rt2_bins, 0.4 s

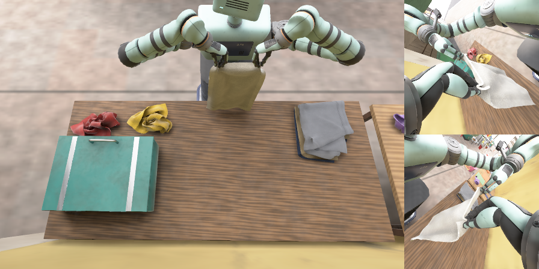R 330 -81 424, 11 0 -99, 3 100 1, 0, tips 12 33 106, 18 45 106, 5 46 107. L 330 80 425, 19 0 -98, -3 100 -1, 0, tips 13 -30 105, 18 -42 105, 4 -43 106. Base. Camera 872 -132 1135, -33 -1 -94, -1 100 -1

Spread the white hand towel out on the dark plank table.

0 142 128 93 128 128 127 255 128 128 128 128 128 128 128 128 128 141 128 93 128 130 128 255 128 128 128 128 128 128 128 128 128 128 128 128
